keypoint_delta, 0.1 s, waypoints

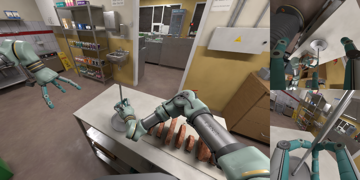R -83 448 500, -33 1 94, 94 0 33, 5, tips 0 -18 133, 6 4 132, -6 4 132. L -374 317 412, 38 93 1, -63 25 73, 142, tips 0 82 147, 71 -41 147, -71 -41 147. Base. Camera 649, 0 57 82, 100 0 0

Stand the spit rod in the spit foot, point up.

R500519500505496501495496498t500506495i491494492m509494491 L501500500501499502498501499 B500500500
